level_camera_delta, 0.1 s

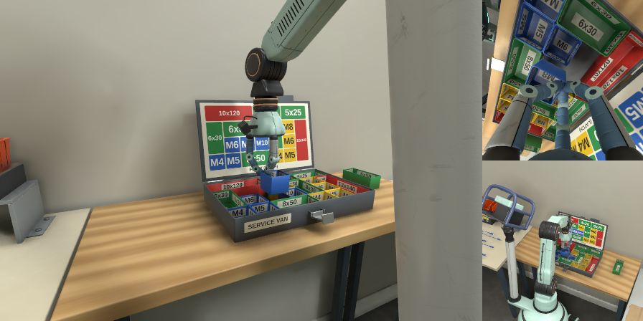R 61 164 573, 2 100 -4, -40 5 91, 0, tips 0 -9 146, 5 4 146, -5 4 146. Base. Camera 268, 0 23 97, 100 0 0

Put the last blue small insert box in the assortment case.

R499504500500500499519t500521488i477485481m524485481 B500500500
